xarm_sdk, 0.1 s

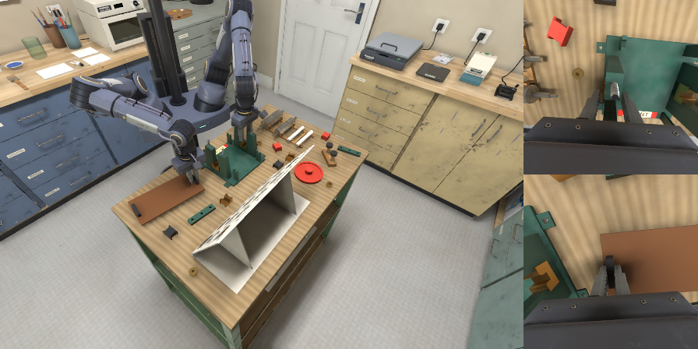R 546 -98 30, 0 1 -100, 20 -98 -1, 12. L 470 160 91, 0 0 -100, 39 -92 0, 37. Base. Camera 1230 -195 777, -58 34 -74, 47 88 4
right.set_servo_cartesian([546.4, -98.3, 29.7, -179.4, -0.3, 11.8])
right.set_gripper_position(90)
left.set_servo_cartesian([469.7, 159.8, 90.9, -179.9, 0.0, 22.8])
left.set_gripper_position(283)
base.move(0.0, 0.0, 0.0)

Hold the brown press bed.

right.set_servo_cartesian([537.8, -115.2, 57.7, -179.9, -0.4, 18.1])
right.set_gripper_position(0)
left.set_servo_cartesian([469.0, 159.8, 134.2, -179.9, 0.1, 23.1])
base.move(0.0, 0.1, 0.0)
